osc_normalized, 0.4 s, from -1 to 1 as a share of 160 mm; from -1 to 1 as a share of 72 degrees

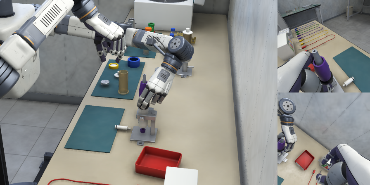R 471 -223 375, 0 0 -100, 100 0 0, 15, tips 15 26 124, 15 68 125, 6 44 74, -10 40 66, -22 39 59. L 552 -47 141, -40 8 -91, 19 98 0, 36, tips 15 -20 124, 23 -71 126, 6 -71 125, -10 -40 66, -21 -39 60. Camera 712 -1379 897, -12 87 -47, 99 15 2

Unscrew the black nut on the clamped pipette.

[0.000, 0.000, 0.000, 0.000, 0.000, 0.000, 0.68, 0.000, 0.000, 0.000, 0.000, 0.000, 0.000, 0.000, 0.000, 0.000, 0.000, 0.000, 0.000, 0.000, 0.000, 0.000, 0.000, 0.000, 0.000, 0.000, 0.000, 0.000, 0.64, 0.019, -0.190, -0.062, -0.008, 0.084, -0.026, -0.005, 0.078, -0.032, 0.005, 0.000, -0.016, 0.001, 0.000, -0.016]
